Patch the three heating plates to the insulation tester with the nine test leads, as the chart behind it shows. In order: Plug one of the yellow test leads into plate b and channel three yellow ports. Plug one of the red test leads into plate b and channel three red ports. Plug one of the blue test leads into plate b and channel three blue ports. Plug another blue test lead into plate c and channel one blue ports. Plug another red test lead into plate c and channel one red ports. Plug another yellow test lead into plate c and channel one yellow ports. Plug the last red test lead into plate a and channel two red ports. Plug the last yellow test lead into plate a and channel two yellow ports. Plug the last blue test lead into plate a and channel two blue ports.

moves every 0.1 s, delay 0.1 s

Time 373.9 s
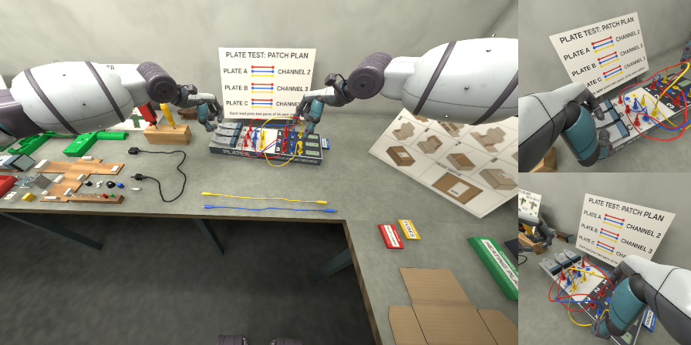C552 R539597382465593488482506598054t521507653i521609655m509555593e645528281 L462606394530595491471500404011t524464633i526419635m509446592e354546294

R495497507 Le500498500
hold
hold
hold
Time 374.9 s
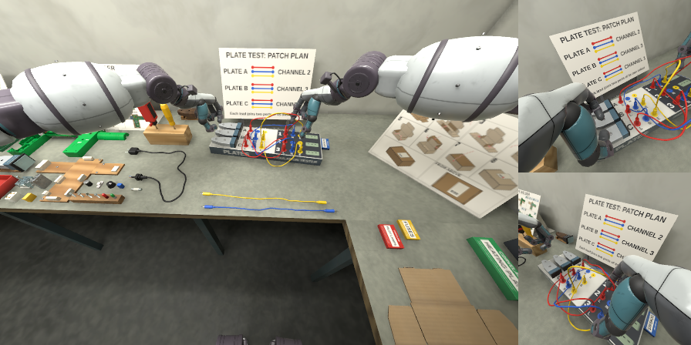C552 R538596384465593488482505598054t521507653i521609655m509555593e643527283 L462605394530595491471500404011t524464633i526419635m509446592e354544294

hold
R502492501
R503484501
R503478501
R503478500
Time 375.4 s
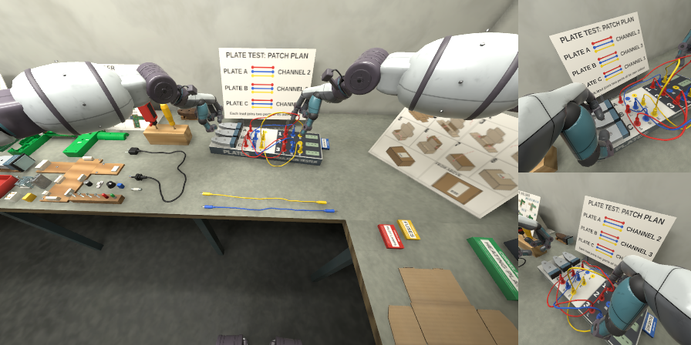C552 R539592384465593489482505598054t521507653i521609655m509555593e644526282 L462605394530595491471500404011t524464633i526419635m509446592e354544294

R503478501
R503478502e501490498
R502479502e500490498
R503479501e499490499
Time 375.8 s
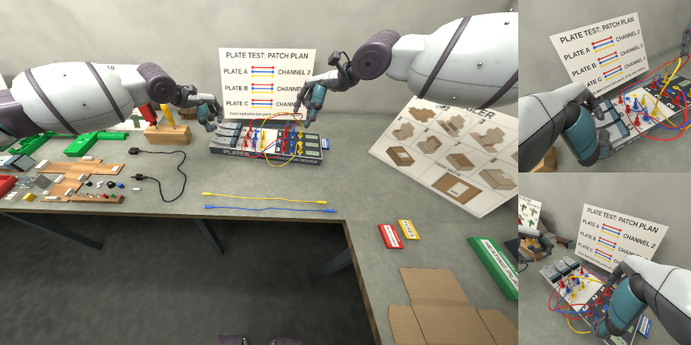C552 R541583384465593489482505598054t521507653i521609655m509555593e644522281 L462605394530595491471500404011t524464633i526419635m509446592e354544294

R503480501
R503481501
R502487501
hold
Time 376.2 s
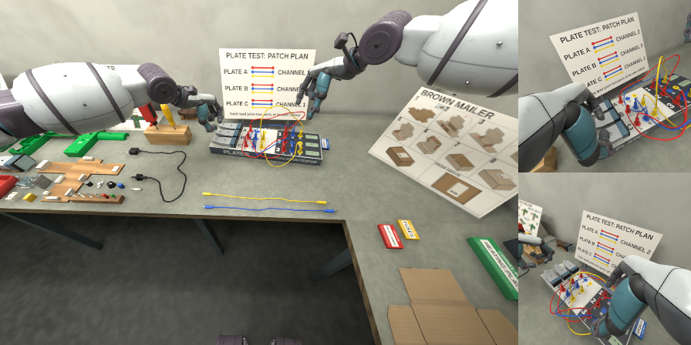C552 R542575385465593488482505598054t521507653i521609655m509555593e645520280 L462605394530595491471500404011t524464633i526419635m509446592e354545294

hold
hold
hold
R515500496501502501500t500504500i500497500
R532500492501505501500t500505500i500495500
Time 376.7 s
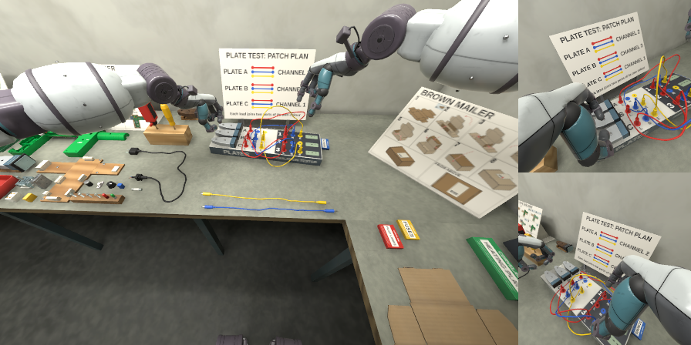C552 R542575385465593488482505598054t521507653i521609655m509555593e646520279 L462605394530595491471500404011t524464633i526419635m509446592e354545294

R546500488501507502500t500505500e526504464
R549500487501507503500t500505500i500495500e526506462
R550500487502507503500t500504500i500495500e526510459
R549501488502507503500t500504500i500495500e524511459
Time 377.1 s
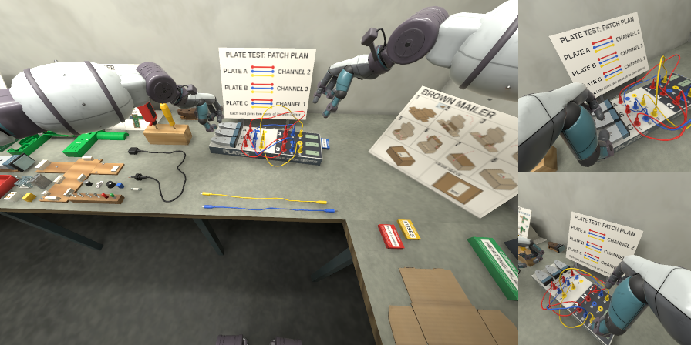C552 R559575380461592494491503600044t521514653i521602655m509555593e655523264 L462605394530595491471500404011t524464633i526419635m509446592e354544294

R548510488501507503500t500504500i500495500e521510460
R545516490501508503500t500504500i500495500
R533530493502508503500t500504500i500495500
R519542496502508503500t500504500i501495500
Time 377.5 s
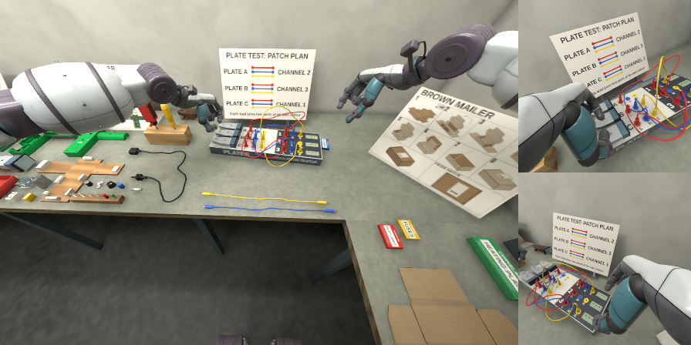C552 R579581375456590502503499600036t521519653i521595655m509555593e662528249 L462605394530595491471500404011t524464633i526419635m509446592e354545294

R507550499502507503500t500504500i501495500
R502551501501507502500t500504500i500495500e500513501
R500552501501506502500t500504500i500495500e500512502
R499550501502506502500t500504500i500495500e499513504
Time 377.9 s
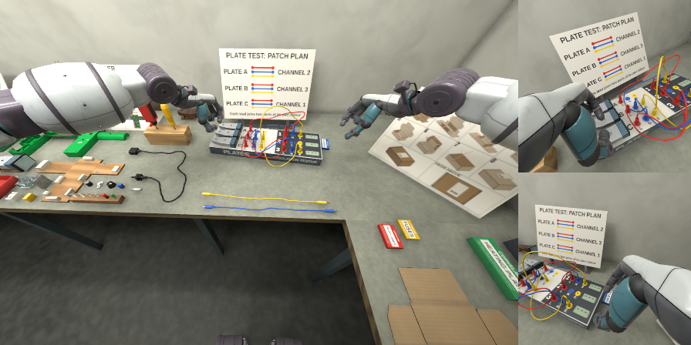C552 R581598375454589507511498599029t521523653i522590655m509555593e663534248 L462605394530595491471500404011t524464633i526419635m509446592e354545294

R499552500502506502500t500504500i500495500
R498548500502506502500t500504500i500495500
R496544501501505502500t500504500i501495500
R493536501501503501500t500504500i501495500
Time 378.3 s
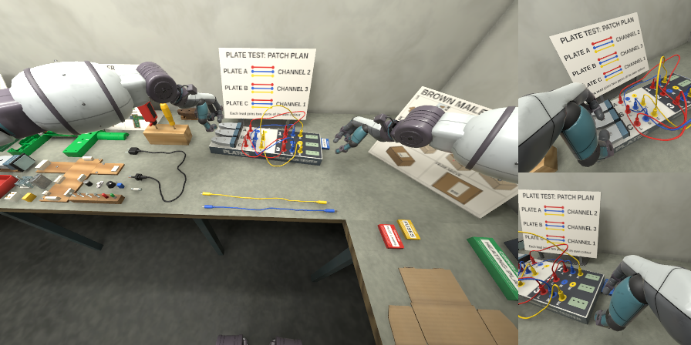C552 R580620376452587513520497598020t521528653i523583655m509555593e662541250 L462604394530595491471500404011t524464633i526419635m509446592e354544294

R492528502t500505500i501495500
R492523501t500505500i500495500e495511509
R491521502t500505500i500495500e494509511
R491519501t500505500i500495500e495509509
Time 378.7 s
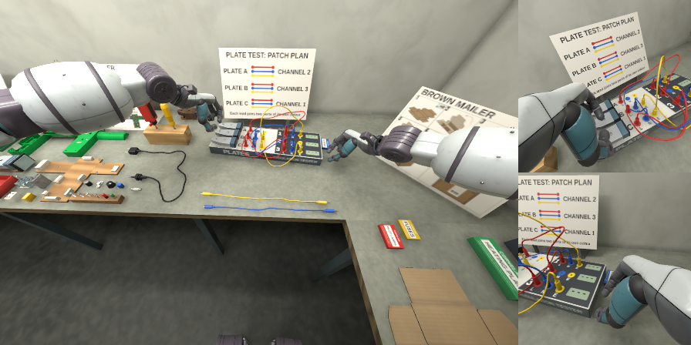C552 R577630376452586514521496598012t521533653i523577655m509555593e660546254 L462605394530595491471500404011t524464633i526419635m509446592e354544294

R495514500t500505500i501495500e497507505
R498505500t500505500i501495500
Rt500505500i501495500
Rt500505500i501495500
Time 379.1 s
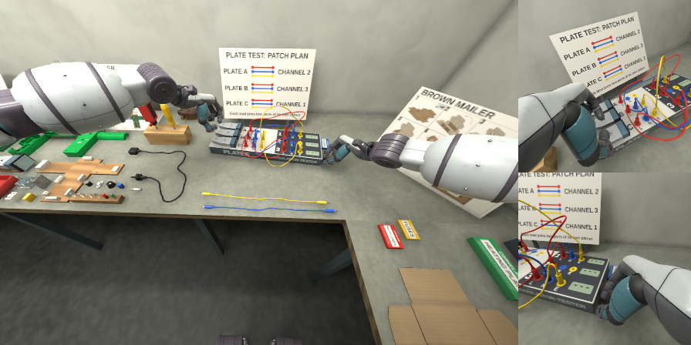C552 R575634377452586514521496598003t522539653i524571655m509555593e659548256 L462605394530595491471500404011t524464633i526419635m509446592e354545294

Rt500505500i501495500
Rt500505500i500496500
R499499502t500505500
R496497503t500505500
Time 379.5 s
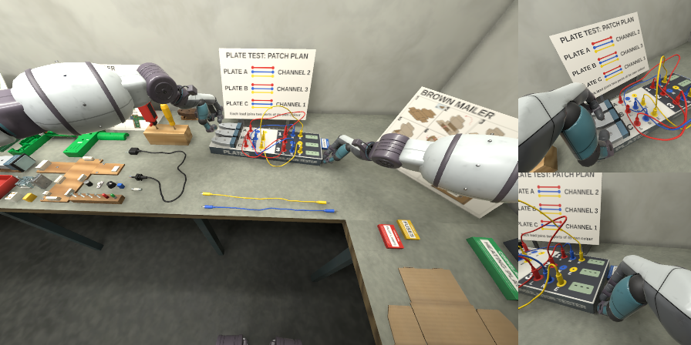C552 R575634377452587514521496598000t522546653i525566655m509555593e659548256 L462605394530595491471500404011t524464633i526419635m509446592e354545294

R493495505t500505500
R492495505500499500500t500504499i501495499m500500499
R491494507m500499496
R488493508501498501500i500498499
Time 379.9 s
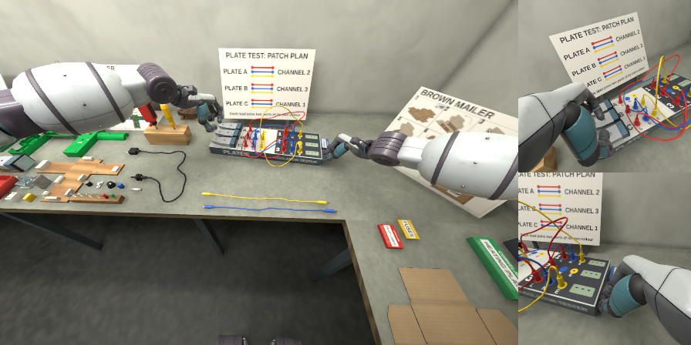C552 R574633378452587513521497598000t522548654i525564655m509555592e658548258 L462605394530595491471500404011t524464633i526419635m509446592e354544294

R486492510501498501500t500505498i500497499m500500497
R484491512501497501500i500499500m500500497
R482491514t500506498m500500497 L498501500500500500500
R480491515502496502500t500506498
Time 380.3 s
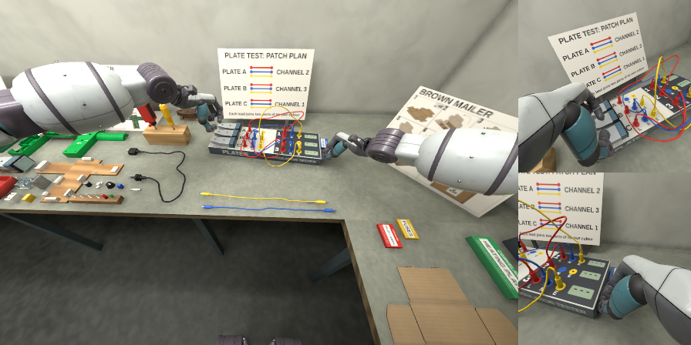C552 R573633380453588511519497598000t521545654i526559653m509554588e656547261 L462605394530595491471500404011t524464633i526419635m509446592e353544295

R478491516t500506498i500506501
R476490517503497503500t500506498m500500501
R474490518502497503500t500508498i500506502e490498518
R473491518502496503500i500507503m499500500e488496521
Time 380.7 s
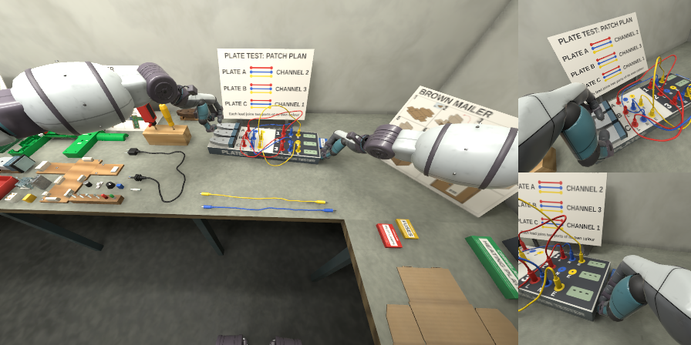C552 R572634384453588510517497599000t520542654i526557651m509554587e654546265 L462605394530595491471500404011t524464633i526419635m509446592e353545295

R471491517502496503500t501508498m500500499
R470491517t501508497m500500498
R470493518502497504500i500510503
R471494518t501508497
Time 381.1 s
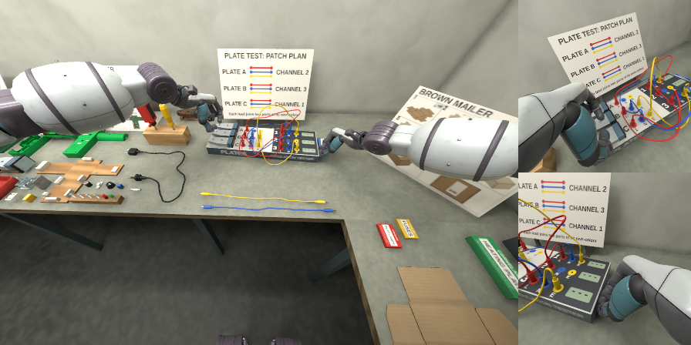C552 R571634388453588508513498599000t520541654i527554651m509554586e652544269 L462604394530595491471500404011t524464633i526419635m509446592e353545295

R473496517502497503500t501508498i500512504
R475498515
R477499512t500508498
Rt501508498i499516506
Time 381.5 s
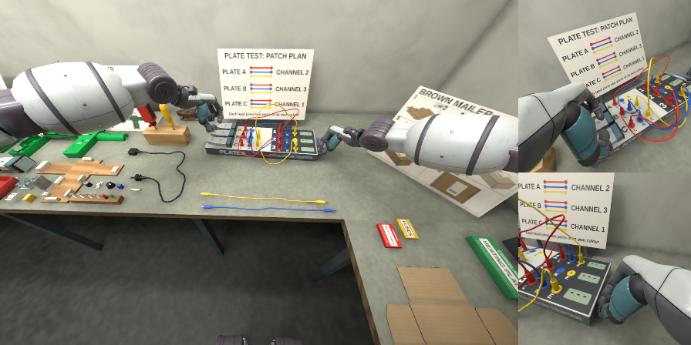C552 R571635391452588507510497599000t519539654i528551648m509554586e650543272 L462605394530595491471500404011t524464633i526419635m509446592e353545295

R478498508502500502500t501508498
hold
R478497506501500502500t501507498i499517507
R479497505
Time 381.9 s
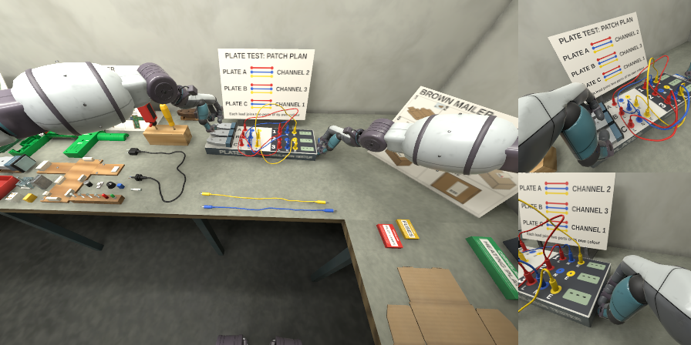C552 R570635392452587508509496600000t519539653i528551647m509554586e650543273 L462605394530595491471500404011t524464633i526419635m509446592e353545295

Ri499517507
Rt501506499
Ri500518507
hold
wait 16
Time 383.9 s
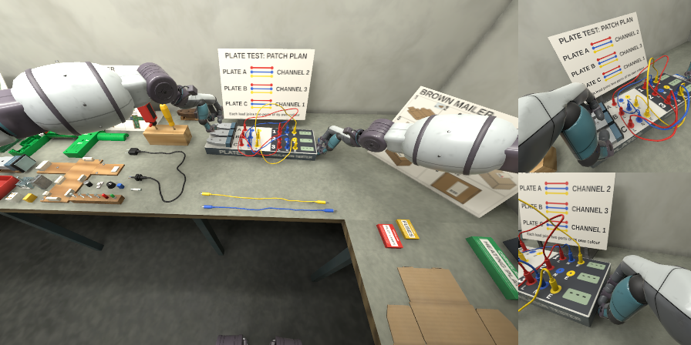C552 R570635392452587508509496600000t518540653i529552647m509554586e650543272 L462605394530595491471500404011t524464633i526419635m509446592e353545295

hold
hold
hold
hold
hold
hold
hold
Rt501505499
hold
hold
hold
hold
hold
hold
hold
hold
hold
Ri500517507
hold
hold
hold
hold
hold
Rt501505499
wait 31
R483490503t501504499i501514506
R487483502500500501500t500499500i500520508m500500503
R492479501t500493500i499529508m500500506
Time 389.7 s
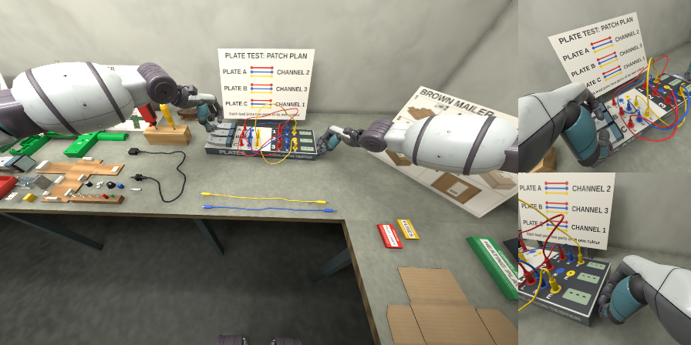C552 R571635391452587507509496600000t518541653i529554647m509554586e650543272 L462605394530595491471500404011t524464633i526419635m509446592e353544294

R496475501t500491500i499531507m500500507e502487498
R502478499501500501500t501494500i498529507e503487496
R507480499500500500500t501499500i497523505
R509473501t502502500i497514503
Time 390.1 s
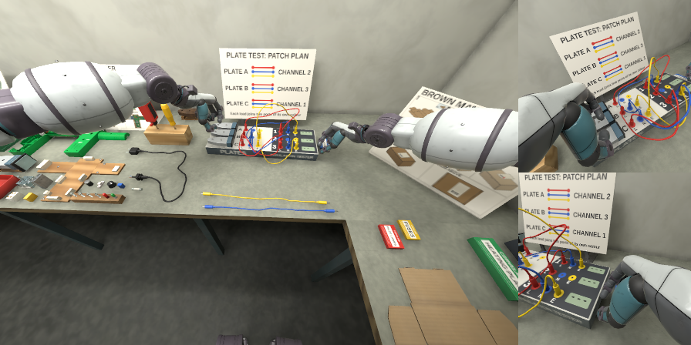C552 R573626391452587508508496600016t519533653i526585655m509554593e653538269 L462605394530595491471500404011t524464633i526419635m509446592e354545295

R509464501i498498500
R507458502t501502500i499492499
R504464500t501502500i500492499e505485491
R501478500t501502500
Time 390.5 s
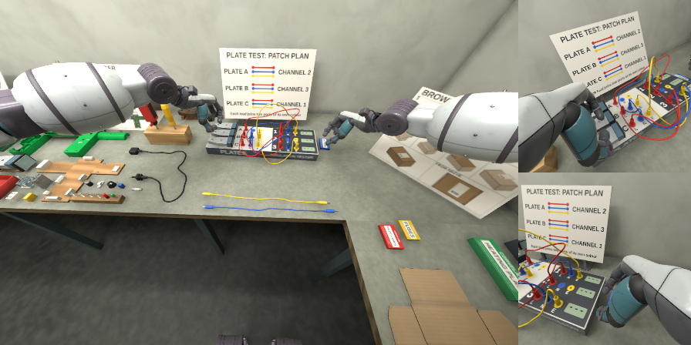C552 R576614391452587508509496600013t520535653i524582655m509554593e655533265 L462605394530595491471500404011t524464633i526419635m509446592e354545294

Ri500498500
Rt501501500
Ri500499500
Rt500501500
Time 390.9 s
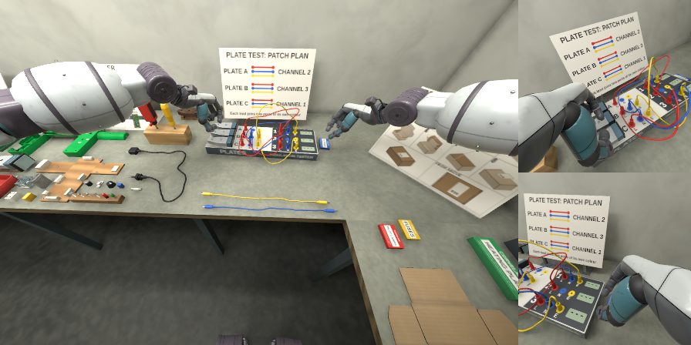C552 R576609391452587507509496600010t521537653i524579655m509554593e656531264 L462605394530595491471500404011t524464633i526419635m509446592e354544294

Rt500501500 Lt500501502i499499503
Rt500501500i499499500 Lt500508510i497489512
Lt501526520i496471519
Lt500538517i497460513
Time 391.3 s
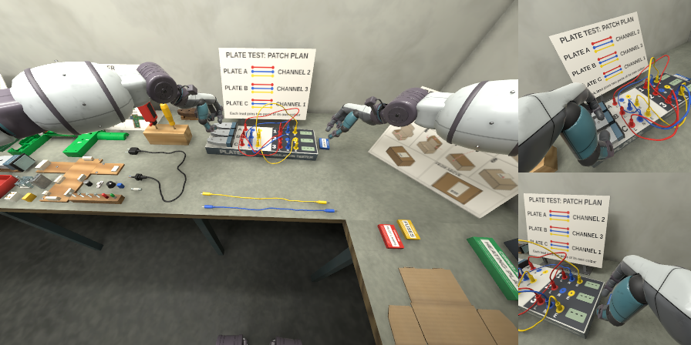C552 R576609391452587507509496600008t521538653i524579655m509554593e656531265 L462605394530595491471500404021t524470640i524411645m509446592e354544294

Ri500499500 Lt498537508i499467504
Lt497524499i500485499
Li500494499
Lt499504499
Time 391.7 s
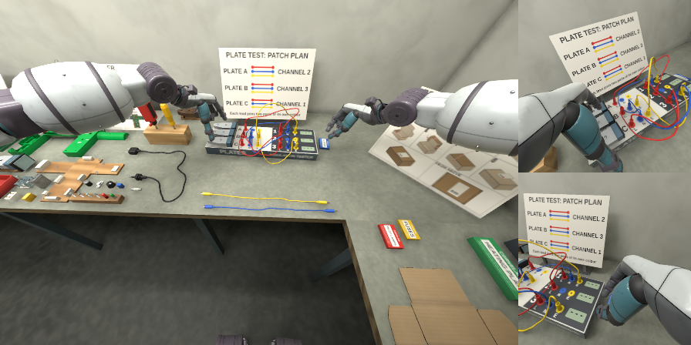C552 R576609391452587507509496600008t521538653i523578655m509554593e656531265 L462605394530595491471500404082t522511652i521373653m509446592e354544294

hold
hold
R494503507499494501500 L506499509499502498500t500491502i500503501
R488506515499488501500 L512499518499504497500t500488502i500506502
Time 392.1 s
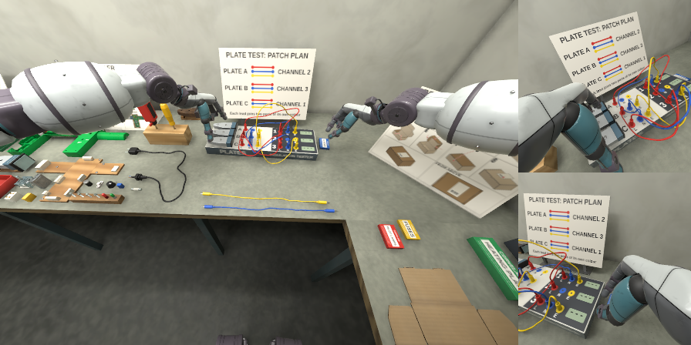C552 R576610391452587506506497600008t521538653i523578655m509554593e655531266 L463604395531595490471500404082t522512652i521371653m509446592e355545295

R481509523498484502500e483522528 L518500528498506495500t500490501i500509502
R479510525498482502500e480533530 L520501532497507494500t500492500i500510501
R477510523498481503500 L522500534497507494500t500491500i500510500
R477507521499482503500 L523499533498507494500t500490499i500509499
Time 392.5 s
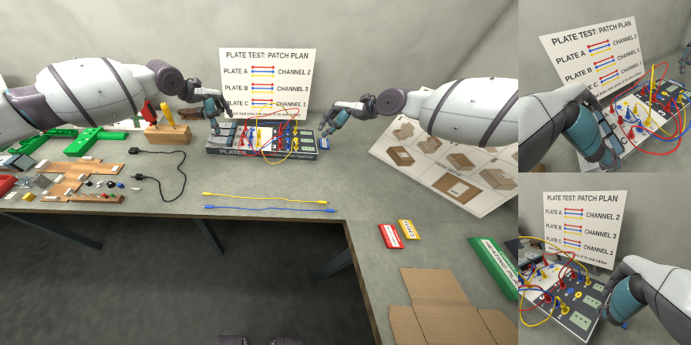C552 R568613400450586491482499598008t521538653i523578655m509554593e647542277 L471604406536592483462498408062t522498654i521385655m509446592e365548304

R474508515499487502500 L523500533498508493500t500490500i500510500
R472507510500492501500 L522499533498508493500t500490500i500510500
R471507506500496500500e485503517 L521500531498507494500t500490500i500510500e538512525
R472506504 L519499528499505495500t500491500i500510500e535508522
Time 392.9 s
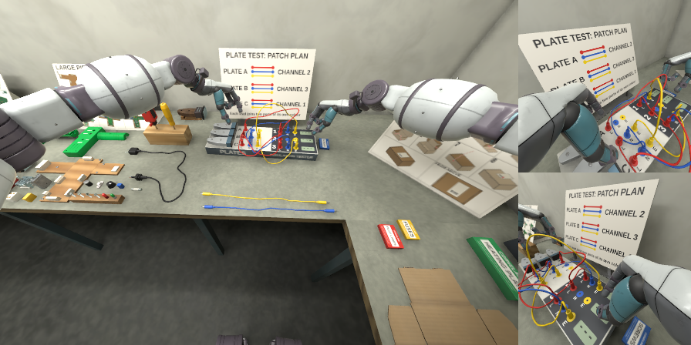C552 R559616404450585484469500595008t521538653i523578655m509554593e639548287 L480604417541588476453499412045t522487654i522396655m509446592e380554315

R473505502 L516499522499504496500t500491500i500511500
R476505501 L511500517499503496500t500491500i501511500
R484503500 L506500510500502498500t500491500i501511500
L502500504t500491500i501511500
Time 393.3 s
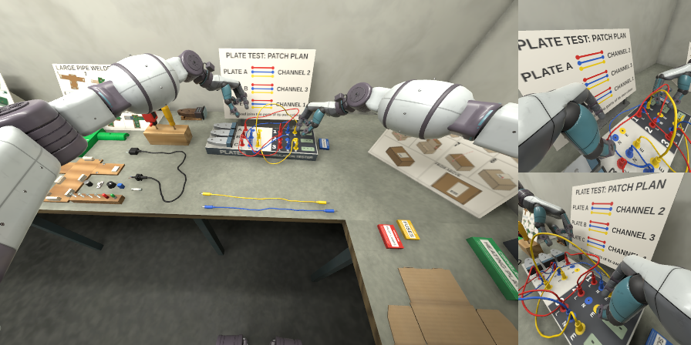C552 R548619406450585483469500595008t521538653i523578655m509554593e635548292 L486604426545585472447500415027t522475654i522410655m509446592e391557321

R500499500 Lt500490500i501511500
Lt500490500i501505500
Lt500496500i501504500
Li500501500
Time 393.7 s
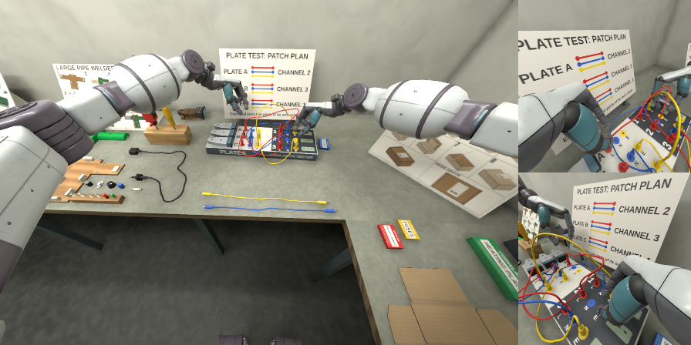C552 R548619406450585484469500595008t521538653i523578655m509554593e635548292 L486604426544585472447500415009t522463654i524421655m509446592e391557321

R494502500 L500505500t500494498i501509498m500500499
R484506498 L501514499t500497499i500502499m499500500
R475508497 L501522498t500499500i500499500
R472509498e489498511 L501526498m500500501
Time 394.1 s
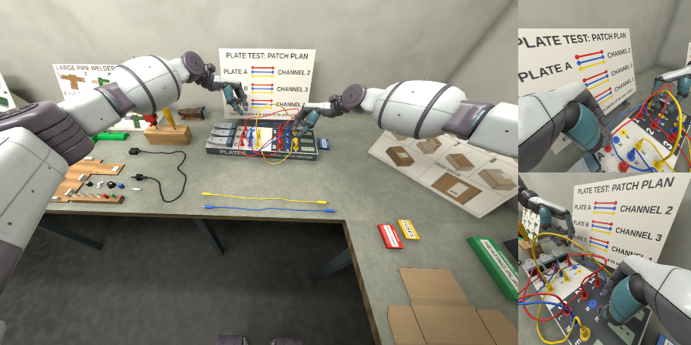C552 R544620405450585483469500595008t521538653i523578655m509554593e633549293 L486607426544585472447500415004t522460652i524426654m508446592e391560321

R474508500e488497511 L501525498e501510499
R476506501e488498511 L501526497e502510499
R477505500m499501500 L501524497e502510499
R478505501 L500525498e503512499
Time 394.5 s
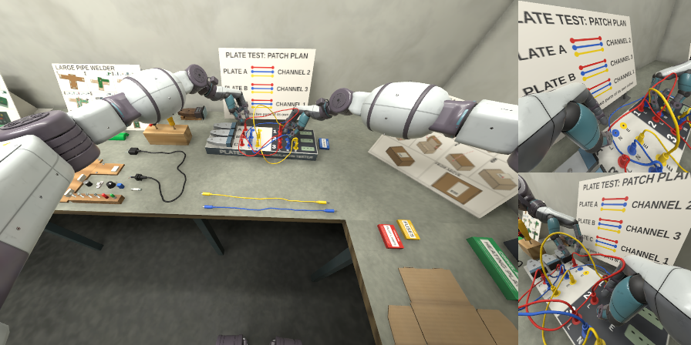C552 R534622406450585484469500595007t521538653i523577655m509554593e629548298 L487617425544585472447500415007t522461653i524423654m509446593e392564320

R482504501 L500519499
L500510499
Ri500501500
hold
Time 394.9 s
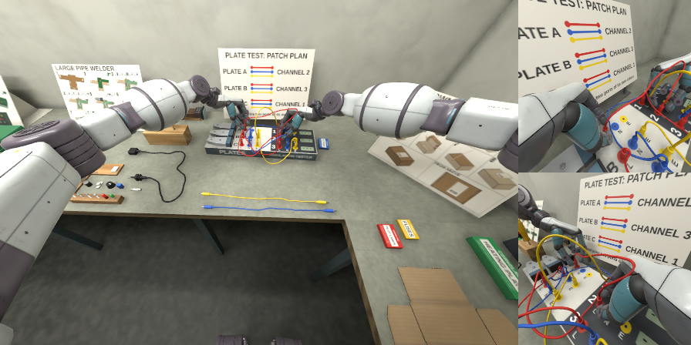C552 R530623407449585485471499596007t521538653i524577655m509554592e627547299 L487623424544585472447500415007t522461653i524423654m509446593e392566319

Rm499501502
Ri500502500
Rm499502502
L498501501
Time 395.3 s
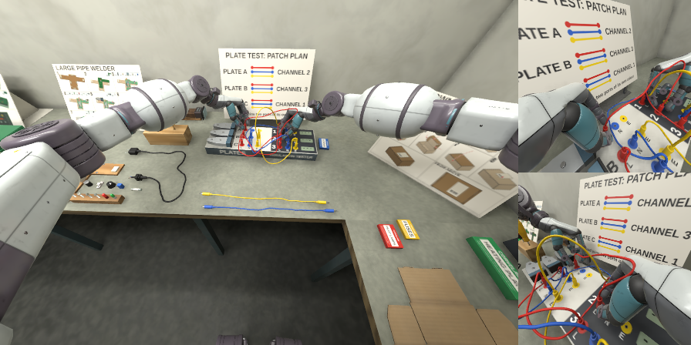C552 R530623407449585485471499596007t521538653i524577655m509554592e627547299 L487623424544585473447500415007t522461653i524423654m509446593e392566319

Rm499502502 L497501502
hold
hold
hold
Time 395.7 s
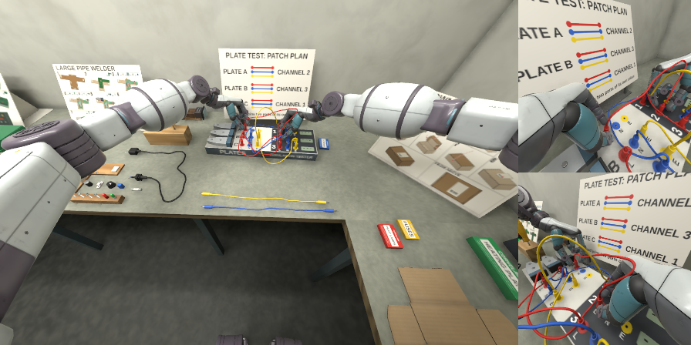C552 R530623407449585485471499596008t521538653i524578655m509554593e627547299 L486624424544585472447500415007t522461653i524423654m509446593e392566319

hold
Ri499502501m499502502 L498501500
L498502499
hold
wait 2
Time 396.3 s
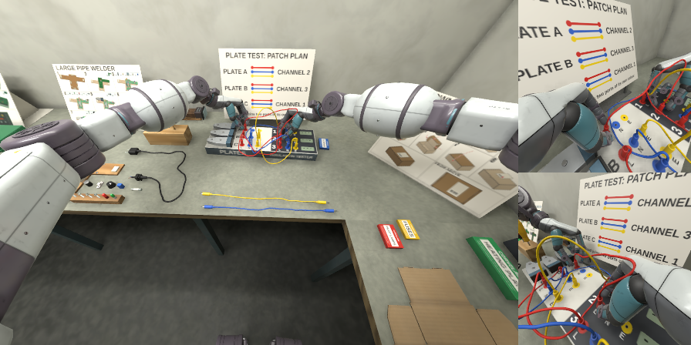C552 R530623407449585485471499596008t521538653i523579655m508555593e627547299 L486624424544585473447500415007t522461653i524423654m509446593e392567319

hold
Ri500500499m499501502 Lt500496500i500502500
Lt500495500i500503500
Lt500495500i500503500
Ri500501500 Lt499496500i500503500
Ri500501501 Lt499496500i500503500
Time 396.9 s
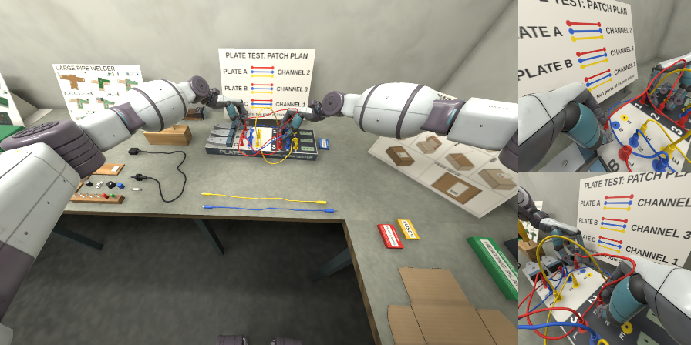C552 R530623407449585485471499596008t521538653i523577654m508554593e627547299 L486624424544585473447500415001t522457653i524426655m509446593e392567319

Lt500501500i501504501
Lt501492497i501507498m500500499
Lt502483494i503515494m500500496
Lt503475491i504522490
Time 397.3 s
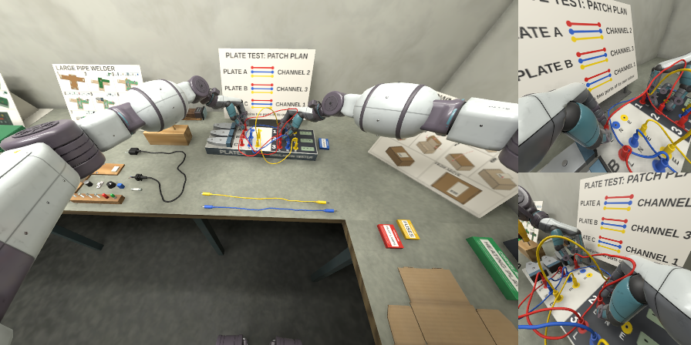C552 R530623407449585485471499596008t521538653i523578655m508554593e627547299 L486624424544585473447500415000t521456653i524428655m509446592e392567319

Lm500500496
Lm500500496
Lm500500496
Rm500501501 Lm500500496
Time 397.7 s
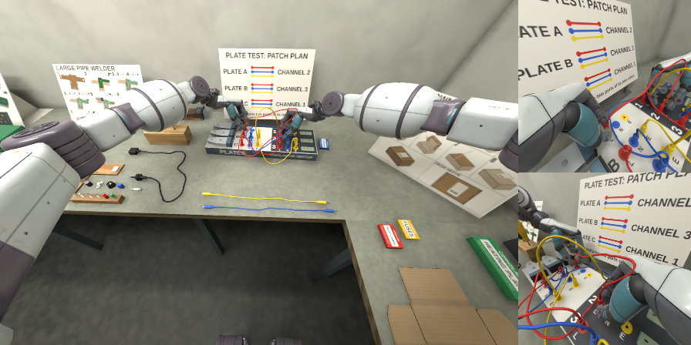C552 R530623407449585485471499596008t521538653i523578655m508554593e627547299 L486624424544585472447500415000t521454653i525428654m509446586e392567319

hold
Lm500500496
hold
Rm499501501 Lm500500497
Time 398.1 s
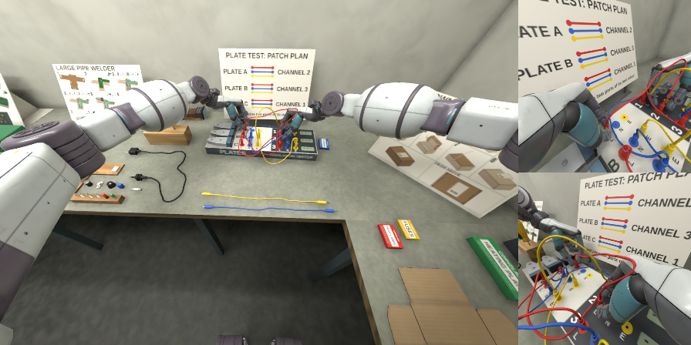C552 R530623407449585485471499596008t521538653i523578655m509554593e627547299 L486624424544585472447500415000t521454653i525428654m509446581e392567319

Lm500499498
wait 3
R493502498
R493503498
Ri499500499
hold
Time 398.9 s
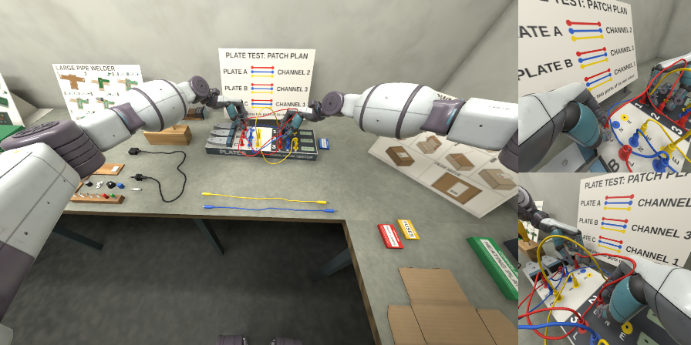C552 R530623407449585485471499596008t521538653i523578655m509555593e627547299 L486624424544585472447500415000t521454653i525428654m509445579e392567319

hold
Rm499501500
hold
Rt500503500i500500501m499500500
Rt500505500i500498501m500499500
Ri500497500
Rt500504500i500495500
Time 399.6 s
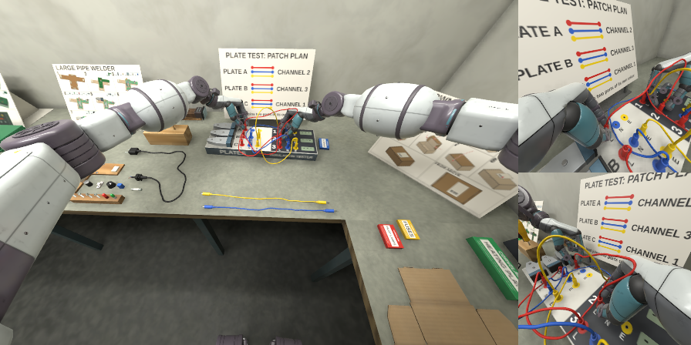C552 R530623407449585485471499596002t521542653i524575655m509554593e627547299 L486624424544585472447500415000t521454653i525428654m509445579e392567319

Rt500504500i500496500 Lt504477491m500499499
Rt500504500i500496500
Rt500499500i501495500
Rt501505499i501495499
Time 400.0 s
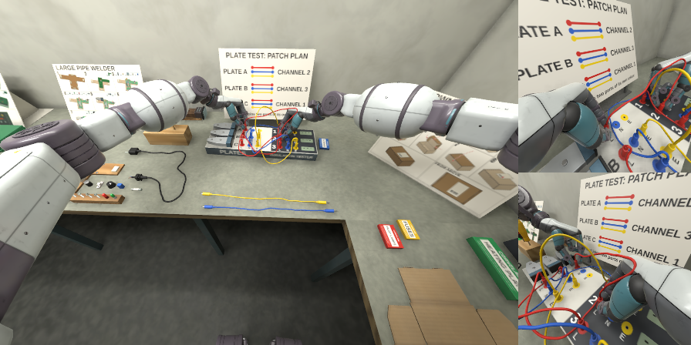C552 R530623407449585485471499596000t521544654i524571655m509554593e627547299 L486624424544585472447500415000t522454653i525428654m509444579e392567319

Rt501515495i502486495m500500497
Rt503524492i504478491m500499496 L500499500
Rt503525491i504477490m500499496
Rt504517494i503482492m500500496
